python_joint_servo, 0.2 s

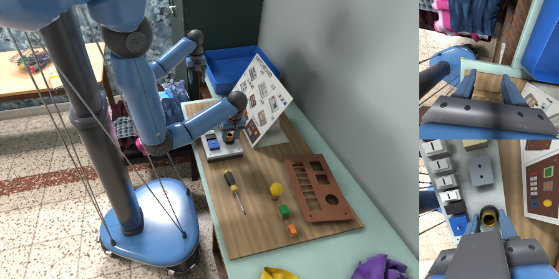R joints -17 -2 107 12 -101 -70, 403 -69 877, -1 21 -98, 100 -1 -1, 42. L joints 25 -8 121 0 -113 -115, 350 338 919, 0 0 -100, 100 -1 0, 55. Torso joints 753. Base. Camera 111 -872 1681, 18 70 -69, 97 -24 0
right.servo_j([-0.299, -0.040, 1.861, 0.207, -1.758, -1.220])
right.gripper.move(0.042)
left.servo_j([0.428, -0.133, 2.104, 0.001, -1.969, -2.009])
left.gripper.move(0.055)
torso.move(0.753)
base.move(0.000, 0.000, 0.000)

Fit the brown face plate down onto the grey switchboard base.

right.servo_j([-0.285, -0.028, 1.919, 0.207, -1.830, -1.216])
left.servo_j([0.428, -0.133, 2.103, 0.001, -1.968, -2.008])
